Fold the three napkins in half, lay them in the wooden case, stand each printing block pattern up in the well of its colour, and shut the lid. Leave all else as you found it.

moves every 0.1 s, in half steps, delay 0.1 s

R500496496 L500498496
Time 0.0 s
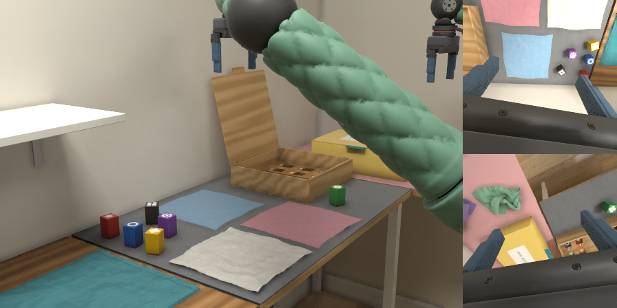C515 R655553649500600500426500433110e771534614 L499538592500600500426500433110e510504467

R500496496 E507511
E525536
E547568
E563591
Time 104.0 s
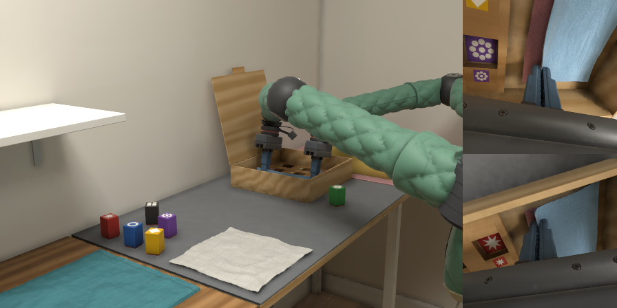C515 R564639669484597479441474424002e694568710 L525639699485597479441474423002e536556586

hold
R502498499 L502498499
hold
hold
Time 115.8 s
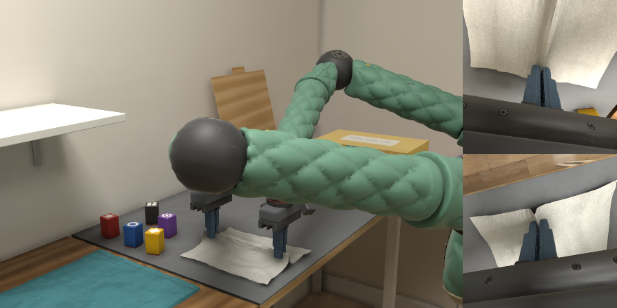C515 R523639530500600500439500420002e575542636 L483639560500600500440500420002e490553438

R501450502500502500500 L503450500e503490500
R501448502 L501448502e503488500
R502444503 L502444503e502486503
R504442505 L504442505e502488503
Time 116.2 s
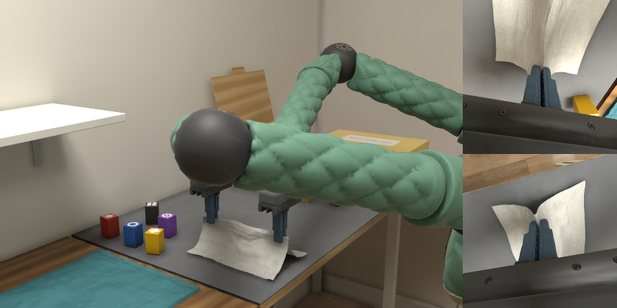C515 R523629530500600500439500421002e578537637 L483629560500600500439500421002e492549437

R504442505 L505442506e502488506
R505444506 L504444509e501486512
R505448516 L505446516e501480517
R508448527 L507446525e499476528
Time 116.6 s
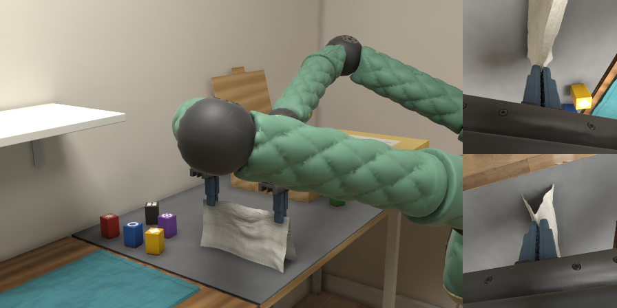C515 R523617532500600500439500421002e581532638 L483617562500600500439500421002e493545437

R510450540 L512450541
R513450553e532488538 L513450553
R515452562e537490545 L516454563
R517456568e541494550 L517456568
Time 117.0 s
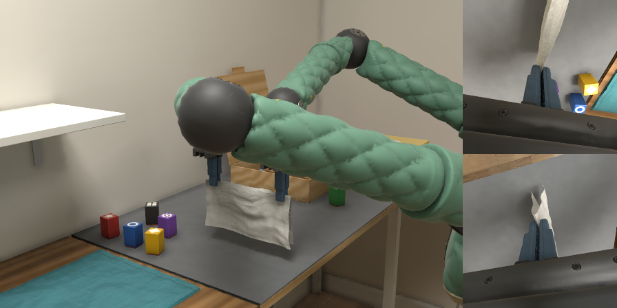C515 R525606542500600500439500421002e590526648 L485606573500600500439500421002e493537448

R516464571e540502552 L518462572
R515472572e539506551 L516470573
R513478573e539510551 L513478576
R511482577e539512551 L511482577
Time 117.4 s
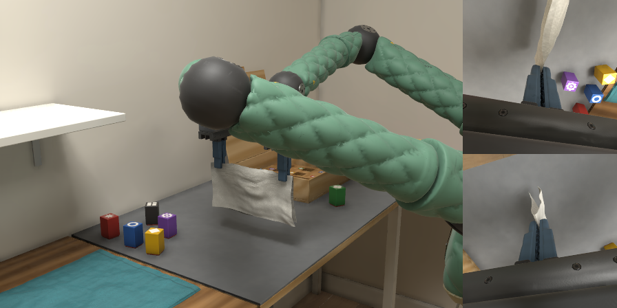C515 R528600556500600500439500421002e598525656 L488600586500600500439500421002e492533459

R510484586e543516556 L509484584
R510486588e544518554 L507486588
R507486595e548522556 L507488595
R507488595e547522552 L507488595
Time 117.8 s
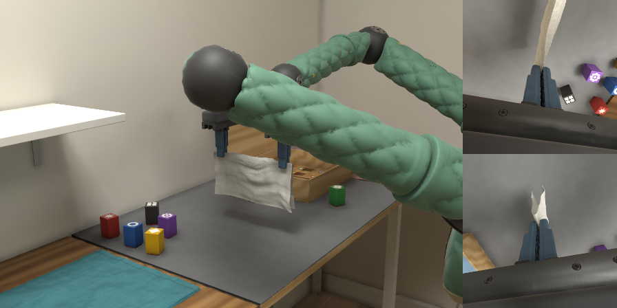C515 R529598574500600500439500421002e609526668 L489598605501600499439500421002e492529477

R506488596e549524551 L506488596
R509490597e551524549 L507490595
R511494593e548526546 L511492593
R514494590e548524544 L514492590
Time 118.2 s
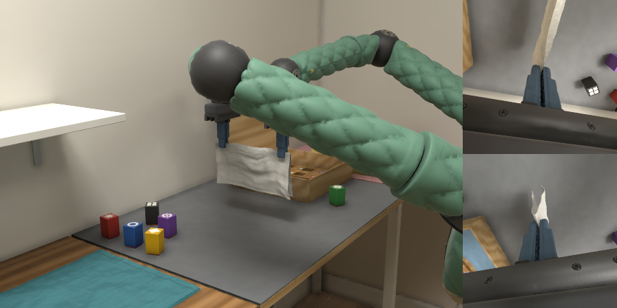C515 R530596594500600500439500421002e620529678 L490596625501600499439500421002e494528496

R516494586e548524539 L516494586
R518494582e546524538 L516494583
R518494582e545526536 L518496582
R518496582e546526533 L519496581
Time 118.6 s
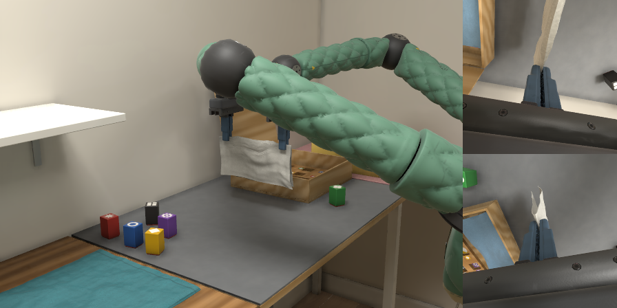C515 R533596612500600500439500421002e632532687 L493595643501600499439500421002e497528515

R519496581e546526530 L521496580
R522496574e542526528 L520496575
R523496563e537524525 L521496564
R525498556e537520522 L525496556
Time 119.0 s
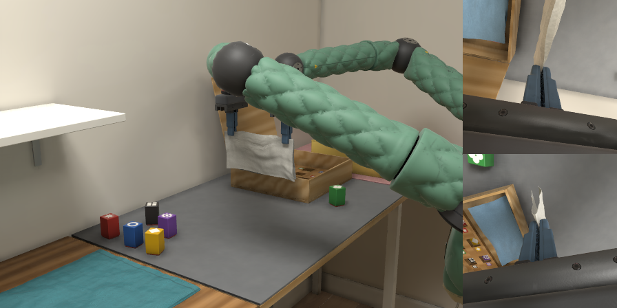C515 R537595629500600500439500421002e644536694 L497595660500600499439500421002e503530531

R529500548e537518519 L528498549
R531500544e535520519 L530502545
R530506540e532522518 L530506540
R526510538e528522517 L528510537
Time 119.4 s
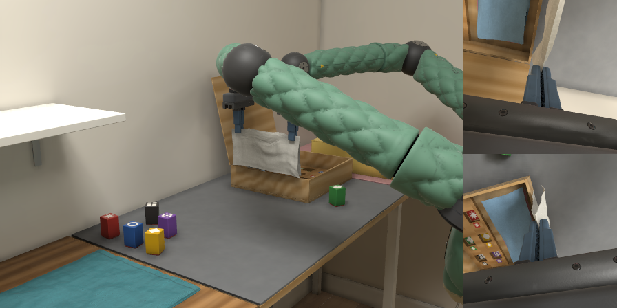C515 R543596640500600500439500421002e654538698 L503596671500600499439500421002e508532543

R522510529 L522510529
R516506518 L516508521
R509502508 L509502508
hold
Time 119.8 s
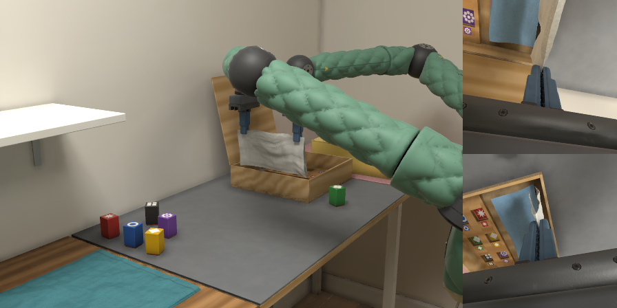C515 R547598646500600500439500421002e660541701 L507599677500600499439500421002e511534550

hold
hold
hold
hold
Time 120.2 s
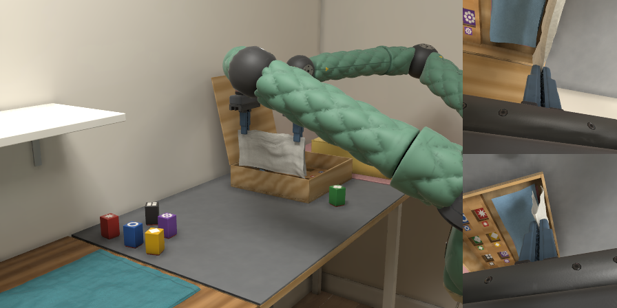C515 R547599647500600500439500421002e661541701 L508599677500600500439500421002e511534550

hold
R501496494 L499496496
hold
hold
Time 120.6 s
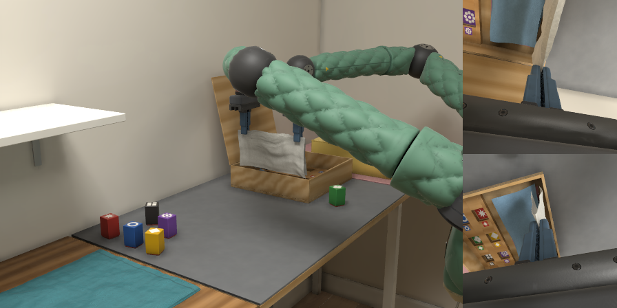C515 R547598646500600500439500421002e661541701 L507599677500600500439500421002e511534550

hold
hold
hold
hold
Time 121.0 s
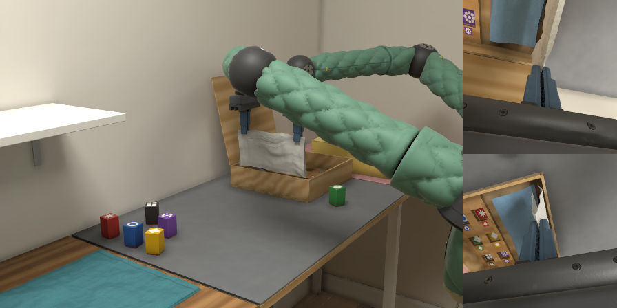C515 R547598646500600500439500421002e661541701 L507598677500600500439500421002e511534550

hold
R499508496 L501508494
R498518494 L500518493
R498528494 L498530494
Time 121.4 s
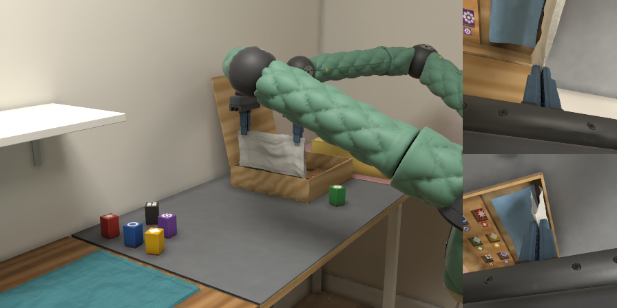C515 R547600646500600500439500421002e661542701 L507600677500600500439500421002e511534550

R499532496 L498534497
R499536496e488520504 L500534497
R500532497 L500532497
R503528498 L503528498
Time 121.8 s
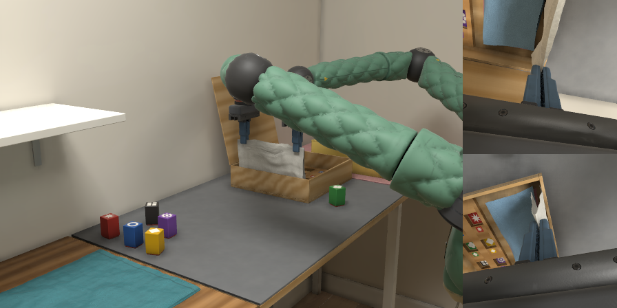C515 R547607646500600500439500421002e660545702 L507607677500600500439500421002e509537550

R506526501498500501500 L506524501500500503500
R506524505495500504500 L506524505498500504500
R509522508495500504500 L509524508495500504500
R513520513495500504500 L511522511495500504500
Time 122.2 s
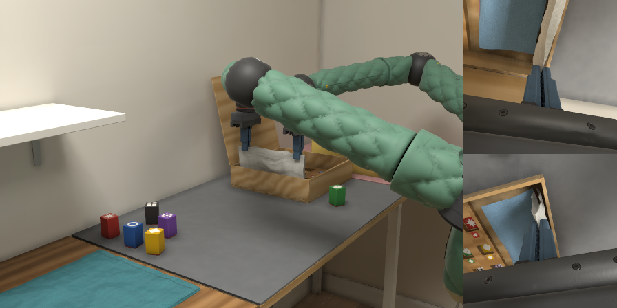C515 R548613647498600498439497421002e661548703 L508613678499600498439498421002e509540551

R514520515495500504500 L514518515494500505500e527520548
R516518518494500505500 L516516518494500505500
R519518521494500505500 L520514523495500506500
R520518523494500505500e534526512 L521518524495500506500
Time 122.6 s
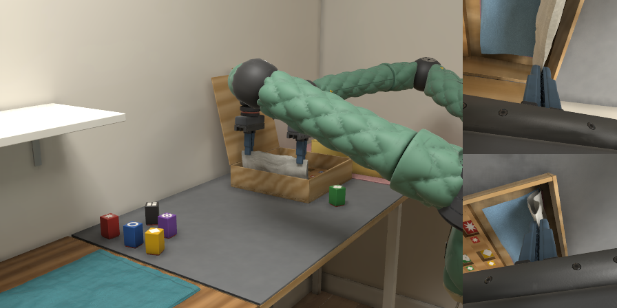C515 R551618651495600494439492421002e667553706 L511618682496600494439492421002e513541558

R521518524494500505500 L521520524494500505500
R521518524494500505500 L520520523494500505500
R521522524494500505500 L521522524494500505500
R522524526494500505500 L521524524495500506500
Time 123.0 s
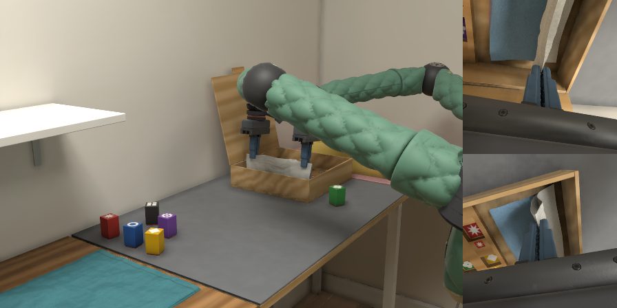C515 R556623657491599489439486422002e678559709 L516623688491599488440485422002e521545568

R522524526494500505500 L522526526495500506500
R521524524494500505500 L521524524495500506500
R521526524494500505500 L521524524494500505500
R521526524494500505500 L521526524494500505500
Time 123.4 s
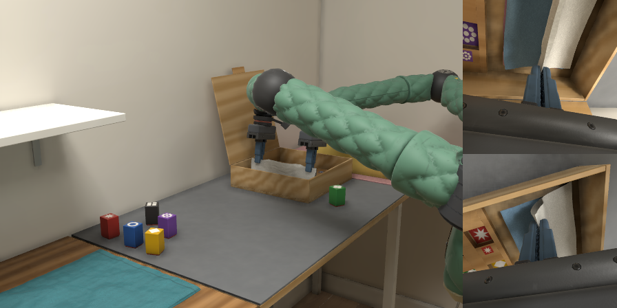C515 R560629663488598484440480422002e684564710 L520629693488598485440480422002e526549575

R521526524494500505500e534528504 L520526523494500505500
R519526521495500504500e528524504 L520524520495500504500
R516520518495500504500e521518501 L516520518496500505500
R513516513e514520502 L513516513
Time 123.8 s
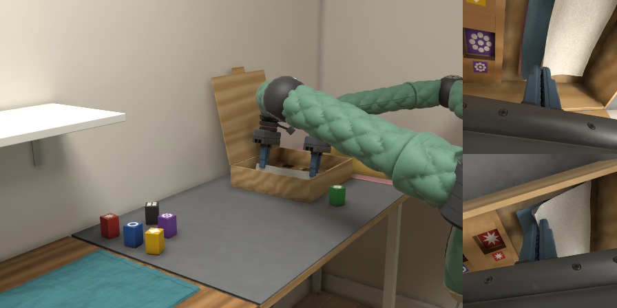C515 R564635668485597480441475423002e693569711 L524635698485597480441475423002e533554583

R510512510e508514501 L512512509
R508508507e501512502 L505506506
R504504502 L505506504
R503502500
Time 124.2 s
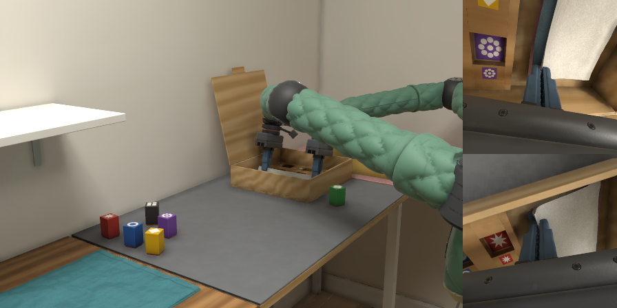C515 R566637670484597479441474424002e696571711 L526638701484597480441474423002e536558587

hold
hold
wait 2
R503496500501500502510 L503498500499500498510
R505496504501500502516 L505498504499500498516
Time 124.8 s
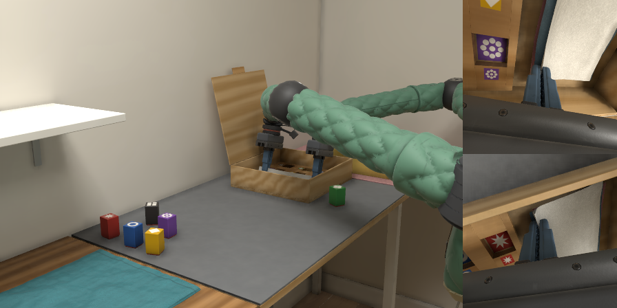C515 R566638671484597479441474424002e696571711 L526638701484597480441474423002e536558587

R508496507 L508498507
R506496505500500500504 L505494504501500502504
R505494504 L506494501
R505494504 L504492502
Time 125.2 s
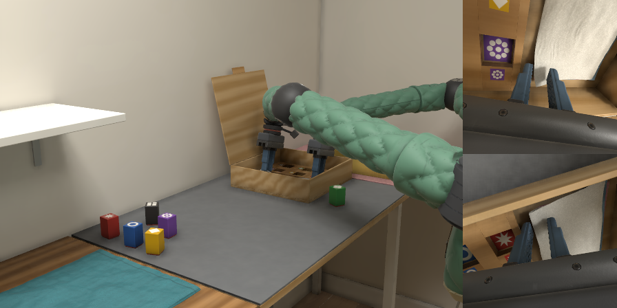C515 R567638672484596480441474424022e698572711 L527638703484596479441474423022e538559589

R506492505502500499500 L506492505502500499500
R508490507502500499505 L509490508502500499505
R508486507502500499500 L509488506502500499500
R506484505503500498506 L507484502503500498506
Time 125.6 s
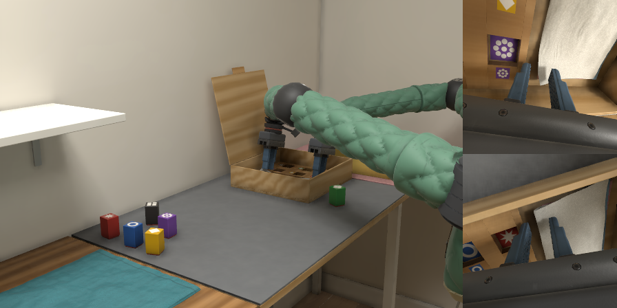C515 R568637674484597480441475423027e700572711 L528637705484597480441475423027e540560590

R502476499506500495500 L500476497506500495500
R496468491510500493507 L496468491508500494507
R491460484511500491500e463474498 L492460486511500491500e485492487
R491456484513500490507e460468498 L491456484513500490506
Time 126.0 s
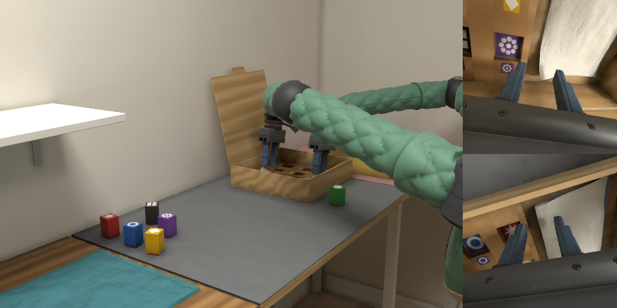C515 R569633674487598484440479423040e698569710 L529633705487598483440479422040e538557588

R493454488513500490500 L492452486513500490500
R496456491513500490506 L496456488513500490506
R497456492513500490500 L498456494513500490500
R498456494511500491503 L497456492513500490504
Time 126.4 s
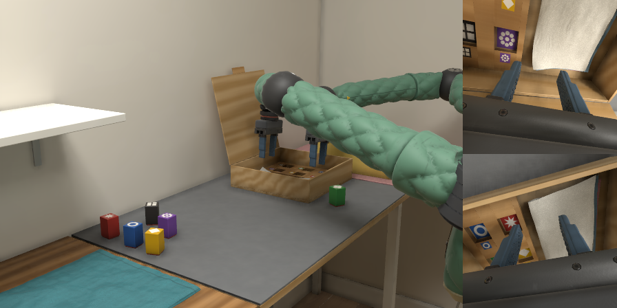C515 R567623672495600494439492421053e690561709 L527623703495600493439492421052e529550579

R498462494510500493500 L498462494510500493500
R499470496508500494500 L498470494508500494500
R500482497 L502482496
hold
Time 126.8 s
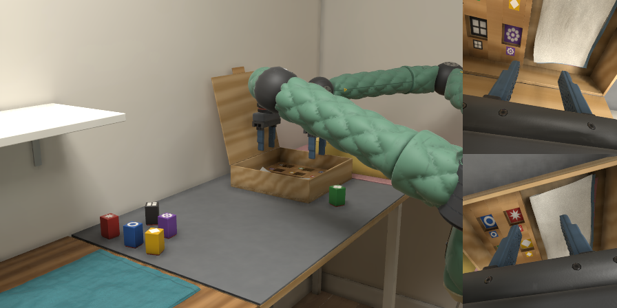C515 R567617671499600500439499421056e687557709 L527617702499600499439499421056e526548575

hold
hold
R501496492500502500500 L491494479
R505494486e494498499 L480490460501498502500
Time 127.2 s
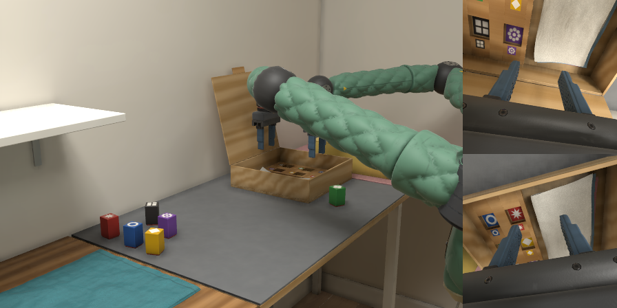C515 R567616671500600500439500421056e687557708 L527617702500600500439500421056e525547573

R505494481500504500500 L469486440502498503500
R507492480500506500500 L464484430504500505500e460482448
R507494477500508500500 L458484419504500505500e455480438
R509494476500508500500 L455482411502498503500e454482430
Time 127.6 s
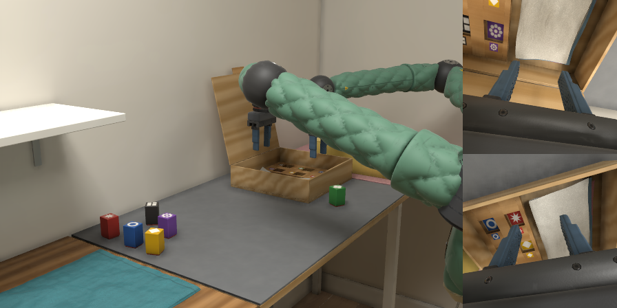C515 R568616668500600500436500423056e687555708 L520615689497600502439500420056e515540559

R509496473500510500500 L451484406502498503500e453486425
R509494473500510500500 L450486405502498503500e455486421
R508494471500510500500 L451488404502500503500e458490422
R508496471500508500500 L454492407504500505500e460496425
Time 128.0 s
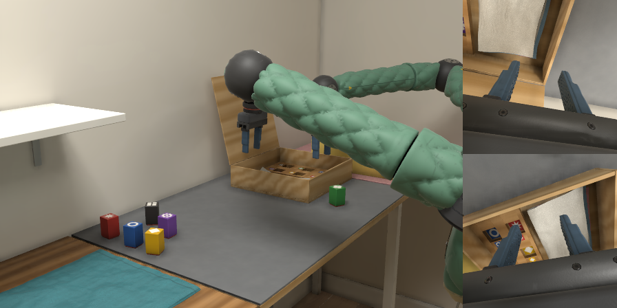C515 R569615664500600500431500427056e687554708 L511612673495600504440500420056e507535545

R508498471500508500500 L452494408e464496424
R508498468500510500500 L455498408502498503500
R509500466500510500500 L455498408502498503500
R506500462500510500500 L455498406502498503500
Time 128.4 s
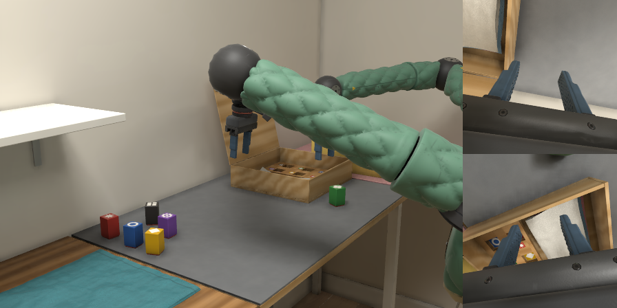C515 R571615657500600500426500433056e686554708 L500612652492599507441500419056e498531521

R507500460500510500500 L453500402501498504500e474504419
R508500458500510500500 L452500401501498504500e478502419
R508502458500510500500 L452498401504498505500e480506415
R507502457500512500500 L455500401e482510413
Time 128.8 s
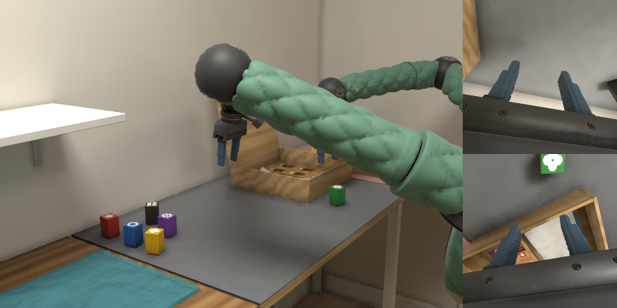C515 R572616650499600500422500438056e684553707 L491612634489599508442500419056e494530505

R506504458500512500500 L454502404502500503500
R507504460500510500500 L454502407502498503500
R508506464499508498500 L453504410501498504500
R506504468499508498500 L454502414501498504500e492516428
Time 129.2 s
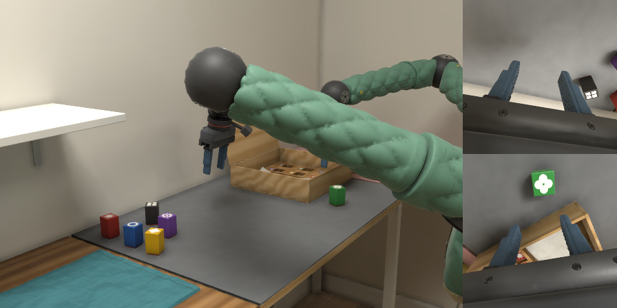C515 R574617642499600500417500444056e681551707 L481613614486598510443501418056e491531484

R507504472500508500500 L455502418504498505500e496514430
R507504477500506500500 L458502426
R507506480500506500500e483498498 L456508430502500503500
R505508484500506500500 L456512433501498504500
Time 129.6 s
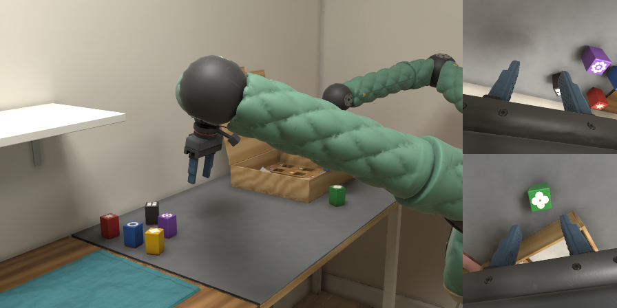C515 R575619636500600500414500449056e678551707 L472614597483598512443501418056e491534467

R506508485500506500500 L455520431501498504500
R506510485500504500500 L457524434502498503500e498530451
R506512488500504500500 L460526438502498503500e500526457
R506510491500504500500 L465524448501500504500
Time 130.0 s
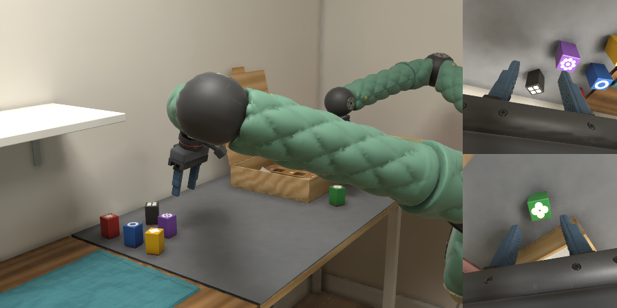C515 R576622632500600500412500452056e676550706 L461619582481597514444501417056e491540450

R505508494 L473520458501500504500
R504506495500502500500 L482514471e494530482
L491506484e492526493
hold
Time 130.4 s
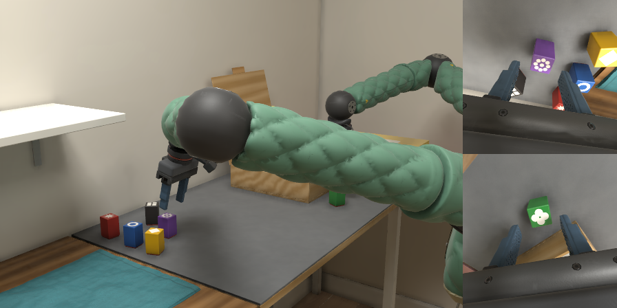C515 R576624631500600500411500454056e676551706 L456623574479597514444500417056e491544444

L502498499
L503496500
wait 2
R503498500 L502496503
R504498502
